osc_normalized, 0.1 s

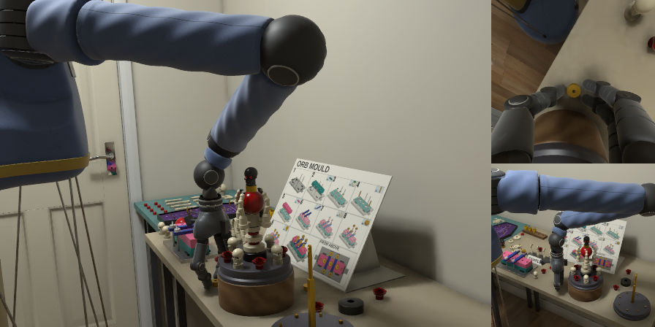R 438 -233 22, -1 0 -100, 86 50 -1, 31, tips 0 -27 177, 15 26 178, -15 26 178. Base. Camera 53 -1442 505, 37 92 -15, 92 -38 -5

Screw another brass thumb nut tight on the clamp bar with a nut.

[0.000, 0.000, 0.000, 0.000, 0.000, 0.000, 0.65, 0.000, 0.032, 0.000, 0.000, -0.026, 0.000, 0.000, -0.019, 0.000, 0.000, 0.000, 0.000]
